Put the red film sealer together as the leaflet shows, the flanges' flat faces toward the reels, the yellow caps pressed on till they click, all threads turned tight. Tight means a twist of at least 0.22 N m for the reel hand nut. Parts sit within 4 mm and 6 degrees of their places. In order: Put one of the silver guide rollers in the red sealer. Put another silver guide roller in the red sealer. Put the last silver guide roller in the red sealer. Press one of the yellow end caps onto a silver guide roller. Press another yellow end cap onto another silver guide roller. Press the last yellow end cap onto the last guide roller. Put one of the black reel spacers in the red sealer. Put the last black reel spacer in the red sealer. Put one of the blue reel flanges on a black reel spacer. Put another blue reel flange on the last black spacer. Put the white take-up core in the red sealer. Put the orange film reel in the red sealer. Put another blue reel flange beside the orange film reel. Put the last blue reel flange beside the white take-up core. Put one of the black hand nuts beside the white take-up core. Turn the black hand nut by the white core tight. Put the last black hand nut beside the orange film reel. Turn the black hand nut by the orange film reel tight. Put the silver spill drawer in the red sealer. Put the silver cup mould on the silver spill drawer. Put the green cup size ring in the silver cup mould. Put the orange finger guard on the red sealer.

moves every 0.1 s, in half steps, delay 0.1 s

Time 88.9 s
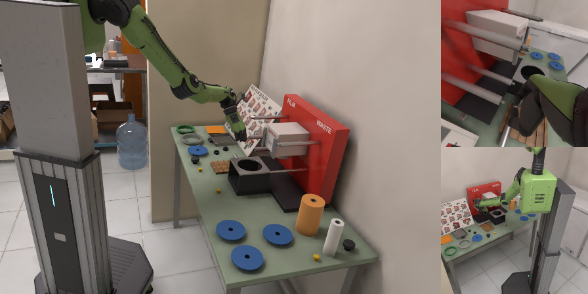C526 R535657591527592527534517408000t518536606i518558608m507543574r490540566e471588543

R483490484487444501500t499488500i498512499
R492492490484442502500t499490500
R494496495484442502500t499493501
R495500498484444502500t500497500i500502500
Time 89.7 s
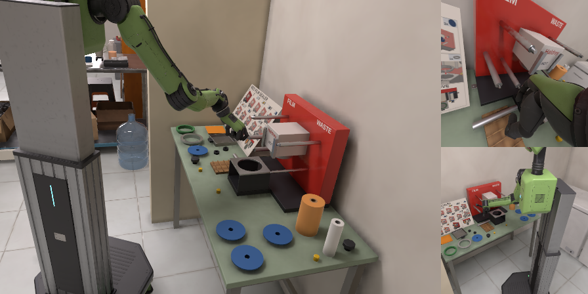C526 R530656587507598518588503453018t517524606i517570607m506543574r490540566e472588526

hold
R500500500500500500500
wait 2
R500510500e500510500
R500524500e501524498
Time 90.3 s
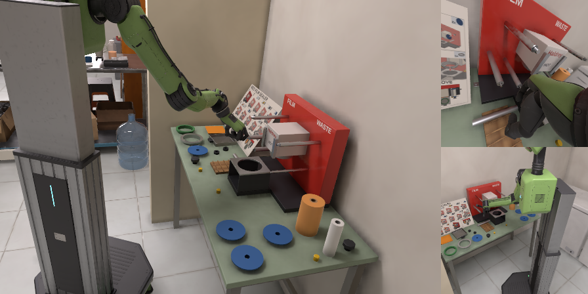C526 R530656587506598518589503454018t517524606i517570607m506543574r490540566e472589526

R499532502e501534498
R499530502e501530498
R500516500e501516498
hold
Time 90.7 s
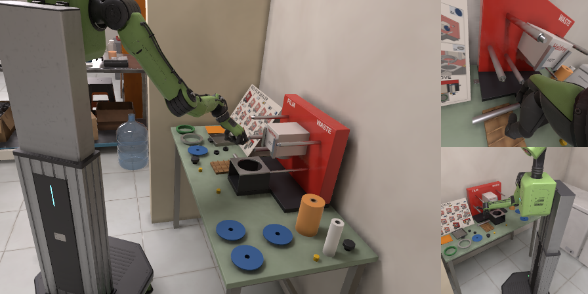C526 R530663587506598518589503454018t517524606i517570607m506543574r490540566e472595526

hold
R497508497493482501500
R495520496488464501500
R499528493484452502500
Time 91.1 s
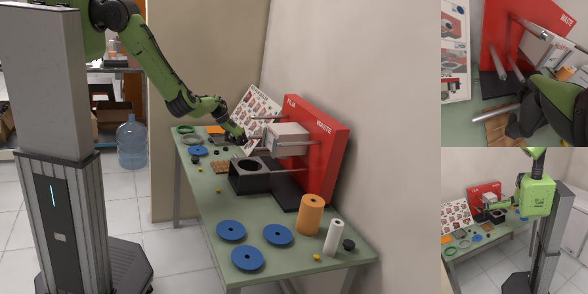C526 R529664587504599515593502463018t517524606i517570607m506543574r490540566e471594524

R504532491480446500500
R513532491478444499500
R519532491477446496500
R524526491481454494500
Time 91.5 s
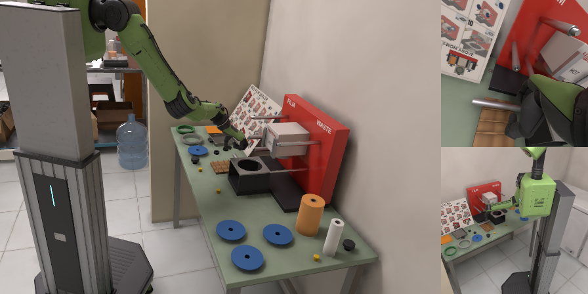C526 R531671584501600501600499502018t517524606i517570607m506543574r490540566e471594523

R524522491485462493500
R519514493489474495500
R509506495495486498500
R503502499
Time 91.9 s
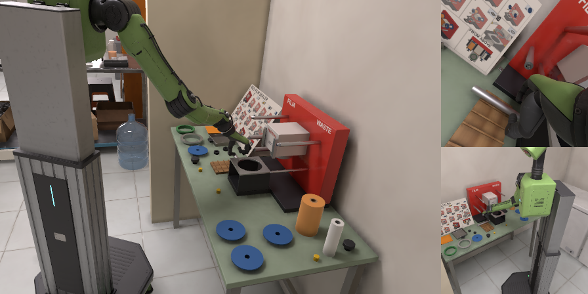C526 R536675582506599491596497527018t517524606i517570607m506543574r490540566e472594524

R503500499
R500498500500500500500
R500498500
hold
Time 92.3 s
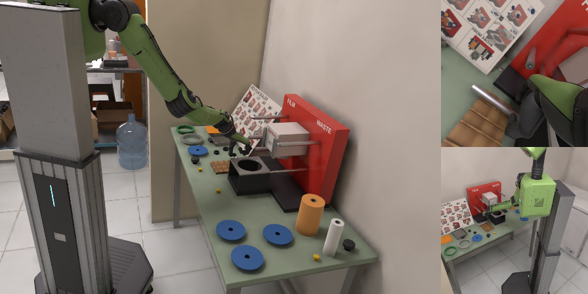C526 R536675582506599491596497528018t517524606i517570607m506543574r490540566e472594524

hold
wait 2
R504518515501500503500t500505500i500495500
R510536531502500505500
R509540533504498506500i500495500
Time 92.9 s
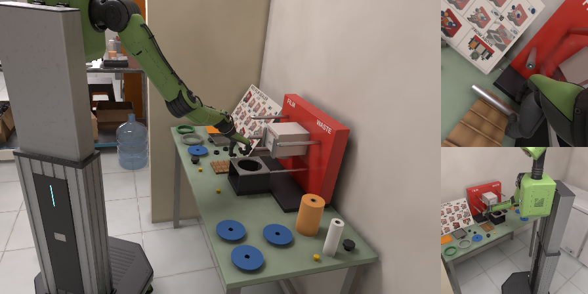C526 R536677583505599491596497528016t517525606i517569607m506543574r490540566e472595527

R507536527505498504500i500498500
R507532514505498502500t500501500
R505526504505500502500t500500499i500497499m500500499
R503522499505500502500t500501500i500499500m500501500
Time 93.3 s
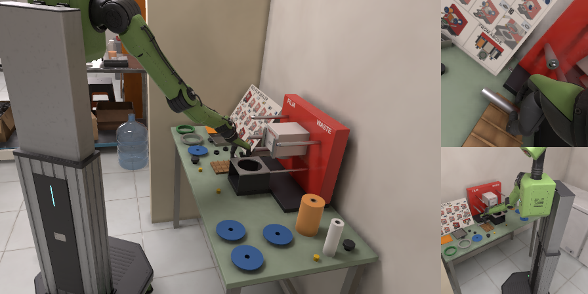C526 R538686589501600495596500529010t517529606i518565607m506543574r490540566e470595543

R500516500t500501500i500498500
R500508500502500501500i500501501m500500501
hold
hold
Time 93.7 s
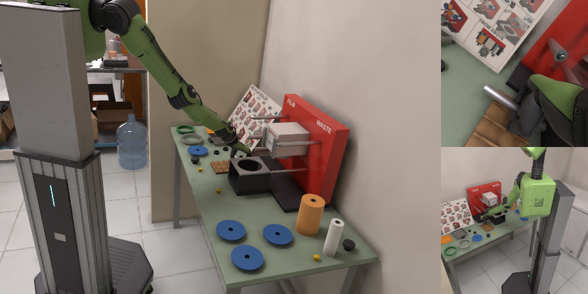C526 R538689589501600497596500529008t517530606i518564608m507544574r490540566e470595546

hold
hold
Rt500504501i500496500
Ri500495500
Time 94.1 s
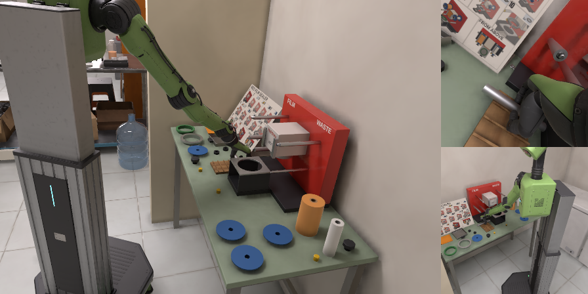C526 R538689589501600497596500529007t517531606i518563608m507543575r490540566e470595546

Ri501495500
R498500499t501502498i501497498m500500499
Rt501506496i501494496m500500497r500500497
Rt501510494i501491494
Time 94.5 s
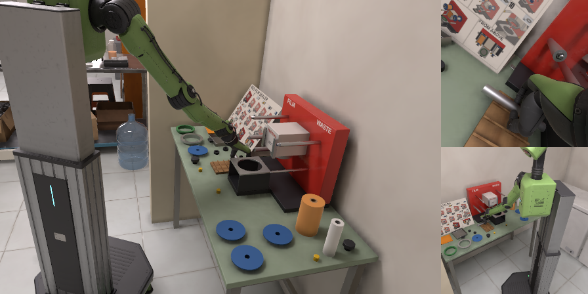C526 R538689589501600497596500529006t517531607i518562608m507543573r490540565e470595546

Rt501510495m500500497r500500497
Rt501511495i502490495m500500497r500500497
Rm500500497
Rm500500497r500500497
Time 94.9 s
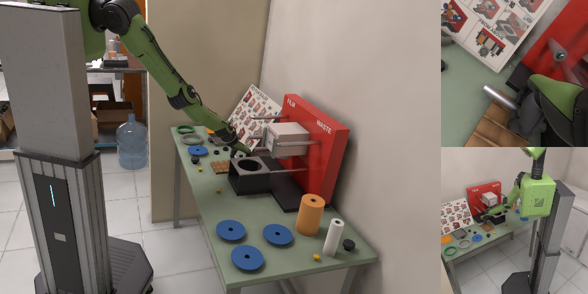C526 R538689589501600497596500529006t517532606i518562608m507543569r490540561e470595546

hold
R500498500m500500497r500501497
R502490501501500498500
R502480501m500500497r500501498
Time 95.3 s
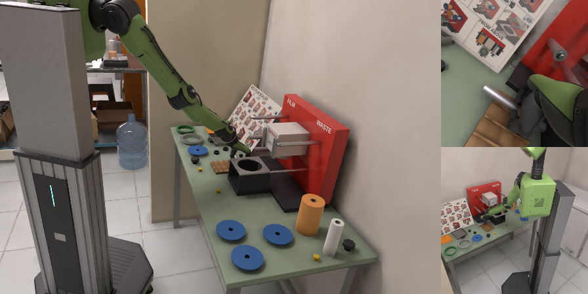C526 R538688589501600498596500529006t517532607i518562608m507543566r490541557e470595544

R489468500501502498500
R474460499501504498500
R448454507505510502500m500501499r500501499
R426452519510516507500
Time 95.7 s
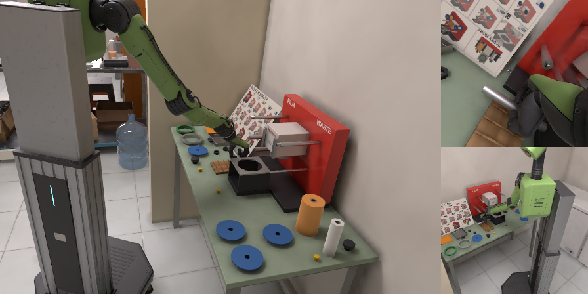C526 R535681589502600498596499527006t517532607i518562608m507544564r490542556e470596535

R410450530512526512500
R405450536513536515500
R409454540510542518500
R423460540505546518500
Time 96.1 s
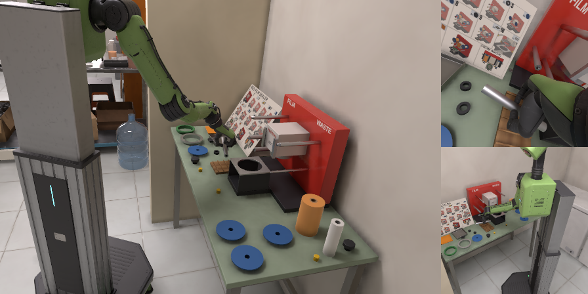C526 R514669597493599509600507501006t517532607i518562608m507544563r490543556e465599525

R441474533499542517500
R461486524493530515500
R480494515493516510500
R493500506
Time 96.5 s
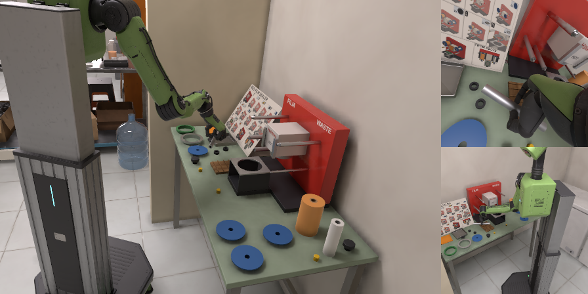C526 R504665602485598509596516478006t517532607i518562608m507544563r490543556e461601533

hold
hold
R499498502500500500500
R499498502 B493500497
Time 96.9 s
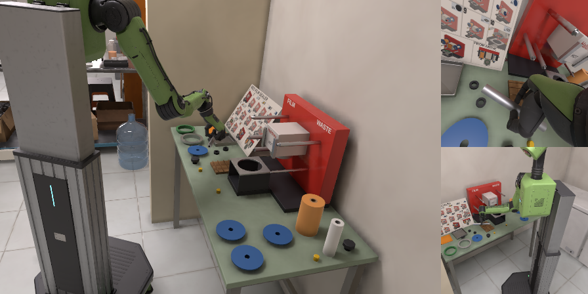C526 R504665602485598509596517477006t517532607i518562608m507544563r490543556e461601534

B481500492
B467500486
B456501481
B447501476
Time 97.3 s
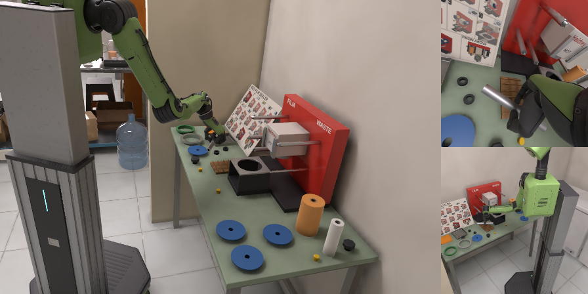C526 R504665585485598509595517474006t517532607i518562608m507544563r490543556e458601518

B441501475
B439502474
R500500500 B439502473
B442501476
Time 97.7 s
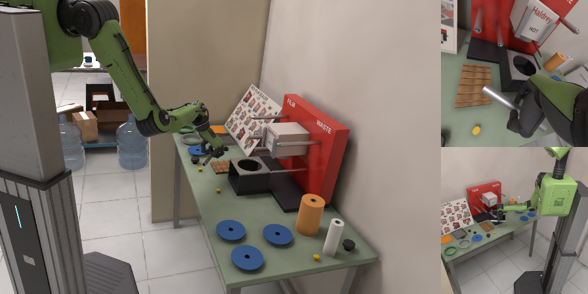C526 R501665549486598510593517466006t517532607i518562608m507544563r490543556e450601486

R498498499 B449501480
B458501482
B470501487
B483500494
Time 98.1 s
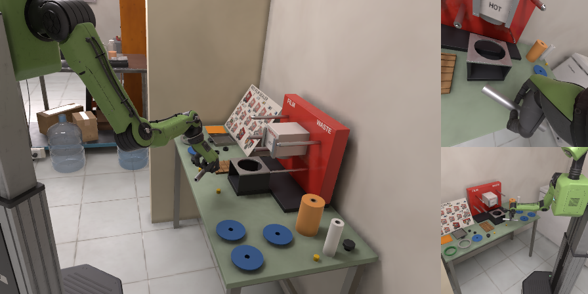C526 R496665525487598511591517462006t517532607i518562608m507544563r490543556e443601468

B497500496
B508500488
R502502505 B518500472
B526499456
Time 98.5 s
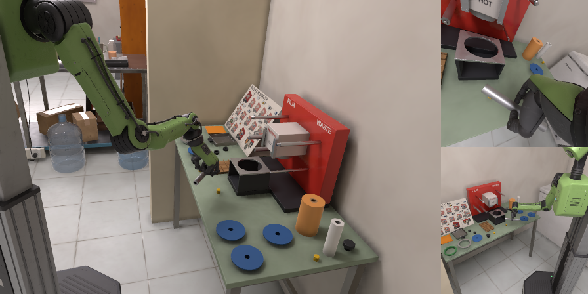C526 R499665520487598512589517458006t517532607i518562608m507544563r490543556e443601463

R503500499 B533499444
B538498436
R500502500 B542497430
R500502500 B543497428
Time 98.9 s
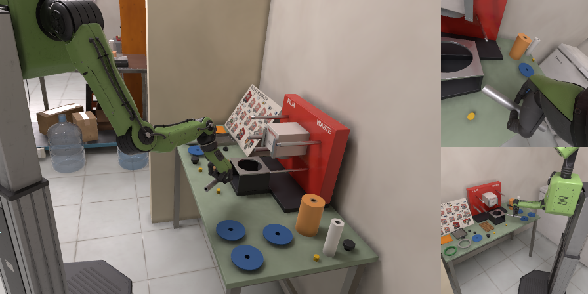C526 R514665506490598514579517442006t517532607i518562608m507544563r490543556e448601460

B542497431
B538498436
B533498445
B527499456
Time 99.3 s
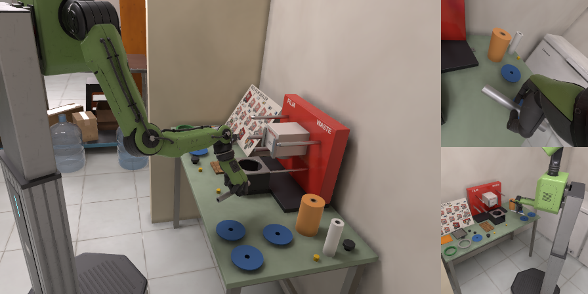C526 R526665490492598516567517427006t517532607i518562608m507544563r490543556e452601458

R498496499 B519499470
B509500486
R497496501
hold
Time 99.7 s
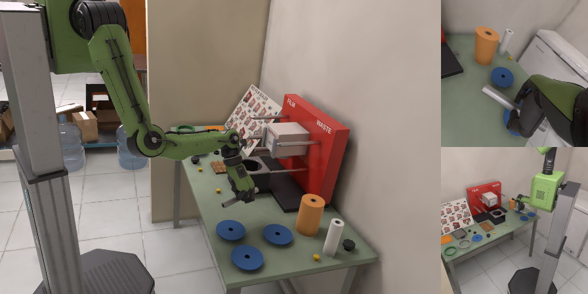C526 R529665485493598516562517424006t517532607i518562608m507544563r490543556e454601457

hold
hold
hold
R500500529505512502500
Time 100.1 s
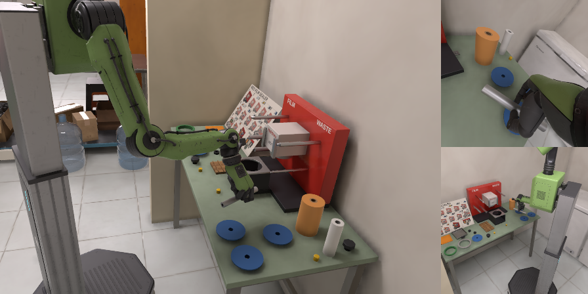C526 R529665485493598516563517424006t517532607i518562608m507544563r490543556e454601457

R500500559512526508500
R510500584515534511500
R523500594515534511500
R534498599514530513500
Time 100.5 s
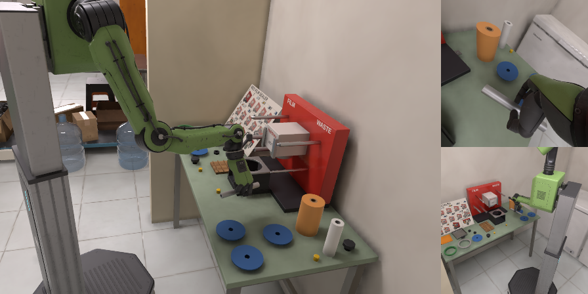C526 R532665501492596528542529414006t517532607i518562608m507544563r490543556e460602473

R537496593511524514500
R534492581510516511500
R526490560507510508500
R516490538504506506500
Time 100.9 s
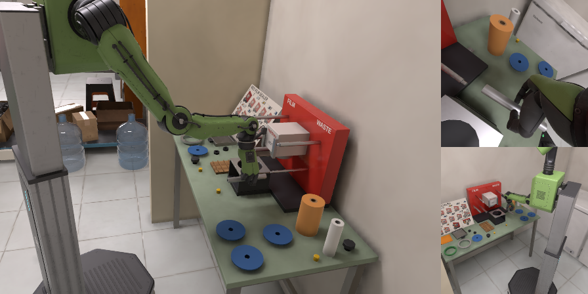C526 R538664518488593536528538412006t517532607i518562608m507544563r490543556e470596488

R507494523503504503500
R504496511
hold
hold
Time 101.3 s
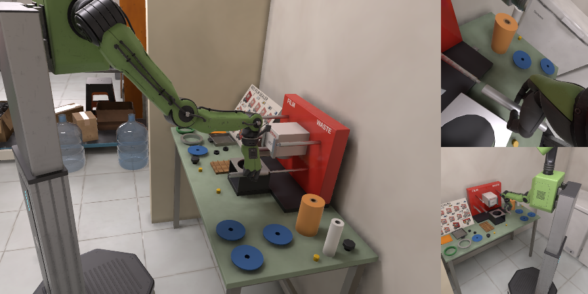C526 R540663522487592538525540412006t517532607i518562608m507544563r490543556e474592494

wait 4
R501500498500502500500
R501500498501504498500
R504500500501504498500
R506500501
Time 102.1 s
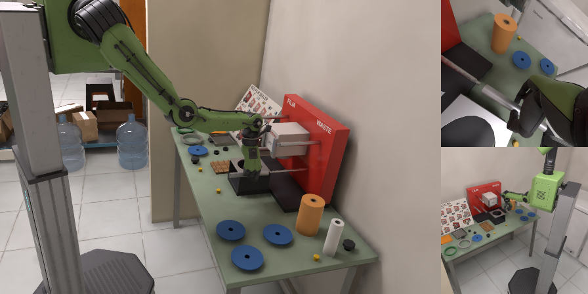C526 R540663522488592538524540412006t517532607i518562608m507544563r490543556e474592494

R507498503
R507498503
R508498501
R508498501
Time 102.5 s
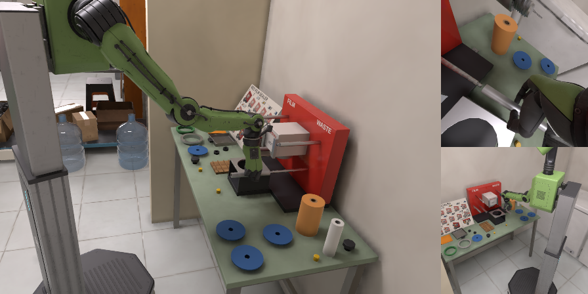C526 R542663523488592539524540412006t517532607i518562608m507544563r490543556e476590496

R506500501500500500500
R507500503
R507500503
R507498503500500500500
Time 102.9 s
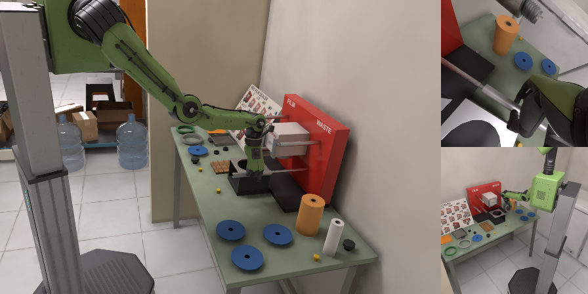C526 R544663523488591539523541412006t517532607i518562608m507544563r490543556e478588497

R506500501
R508498501
R508498501501500498500
R507500503
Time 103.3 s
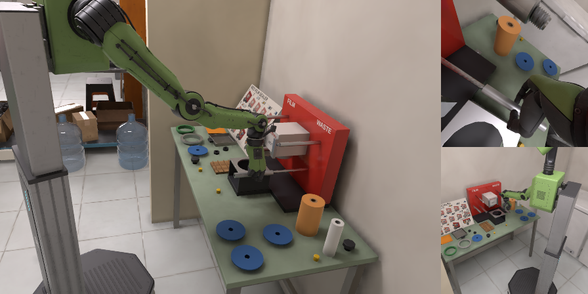C526 R545663523488591540523541412006t517532607i518562608m507544563r490543556e480586498

R510500502502500501500
R514496504
R515496505
R498498499
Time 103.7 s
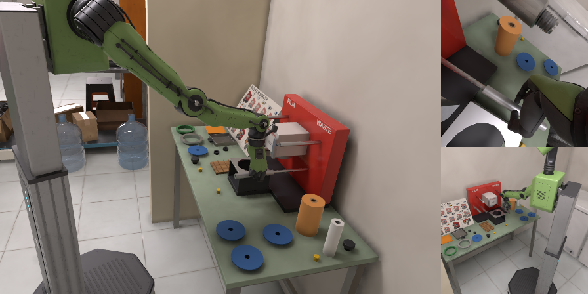C526 R546663524487591540523542412006t516532606i518562608m507544563r490543556e482584499

R494498499
hold
R500498500500500500500
hold
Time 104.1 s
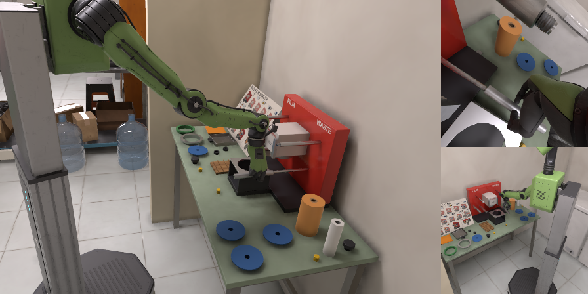C526 R546663524488591540523542412006t516532607i518562608m507544563r490543556e481585499

hold
R503494503499502506500
R508488506499504513500
R507484503500500515500
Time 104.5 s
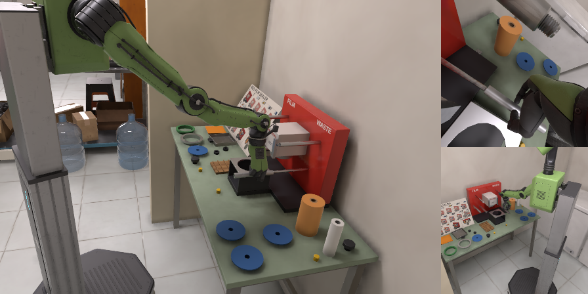C526 R546662524484590540520542412006t516532607i518562608m507544563r490543556e485579502

R508488493500486511500
R509496484500474500500
R508506488501480487500t503511494i502490495m500501499
R502512495503490479500
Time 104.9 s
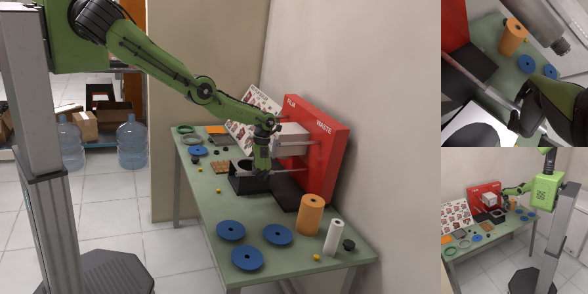C526 R547662522479590537530542415006t516532607i518562608m507545563r490543556e485579501

R500514500504496476500
R495516506508510477500
R492514514511524481500
R491506520510532493500
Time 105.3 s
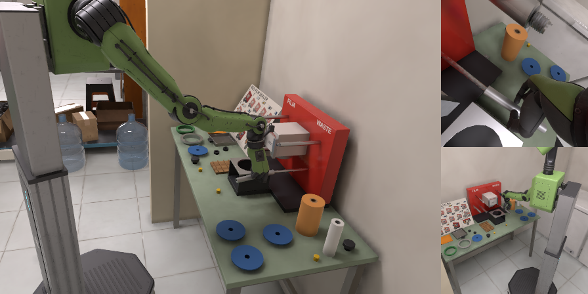C526 R547665523497590543532541415007t517532606i519562608m507545562r490543556e475591494

R493496521503534508500
R499488517496524518500
R502486510494510524500
R502482501495500526500
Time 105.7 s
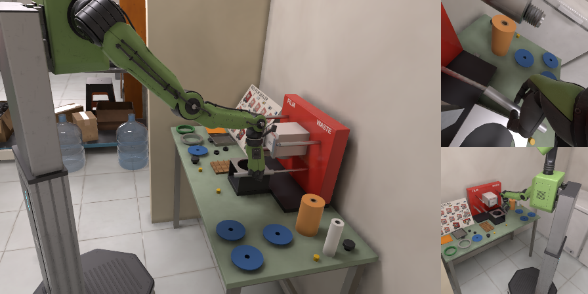C526 R547663527495590543512543410006t517532606i519562608m507545562r490543556e482583501

R502480490497486521500
R506484483499474513500
R504496477499466506500
R504504482499472497500
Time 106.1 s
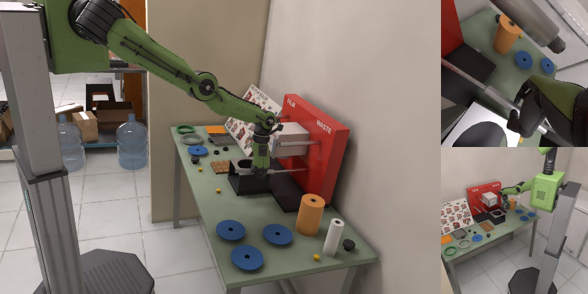C526 R547660524478589539522544413006t518532606i519562608m507545562r490543556e489572504

R499512497499498487500
R492514507502518481500
R491508509
hold
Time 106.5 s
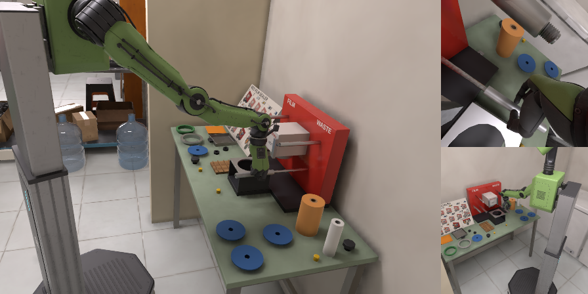C526 R546663524488591540524542412006t518532606i519562608m507545562r490543556e481584499

R503498503500502500500
R502500501
hold
hold
hold
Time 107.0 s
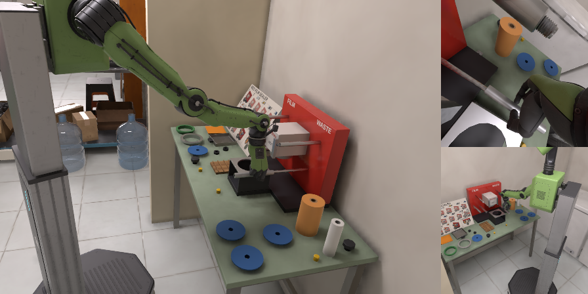C526 R546663524488591540523542412006t518532606i518562608m507545562r490543556e481584499

hold
R504498502
R508498501
R514498504503500499500
R515498505
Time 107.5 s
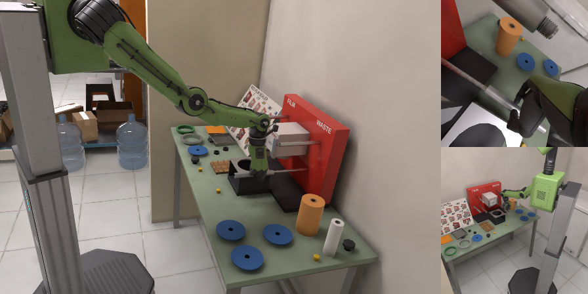C526 R547663524488591540523542412006t517532606i518562609m507545562r490543556e483582500

R497500501500500500500
hold
hold
hold
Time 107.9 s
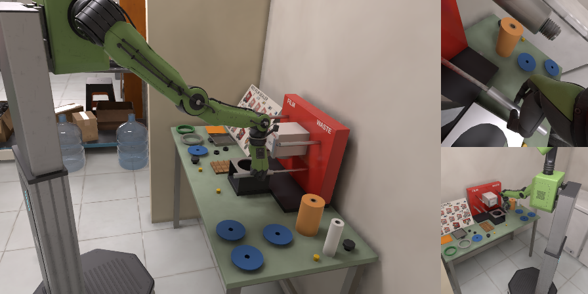C526 R547663524488591540523542412006t518532606i518562609m507545562r490543556e482583500

hold
hold
R502500501
hold
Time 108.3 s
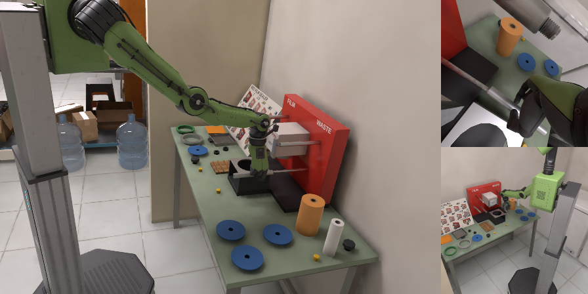C526 R547663524488591540523542412006t518532606i518562609m507545562r490543556e482583500

hold
hold
R497500501
R498500504
hold
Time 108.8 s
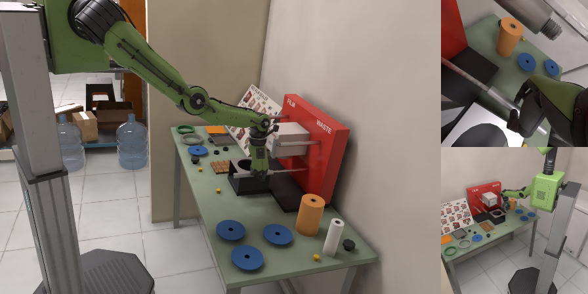C526 R547663525488591541523542412006t518532606i518562609m507545562r490543556e482583500

R503498503
hold
hold
hold
